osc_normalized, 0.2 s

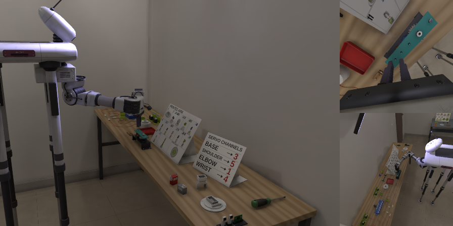R 668 84 123, 1 0 -100, -61 -79 -1, 17. Base. Camera 3 -1717 741, 43 86 -27, 90 -44 3

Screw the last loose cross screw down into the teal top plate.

[0.000, 0.081, -0.002, -0.007, 0.003, 0.646, 0.69, 0.000, 0.000, 0.000]
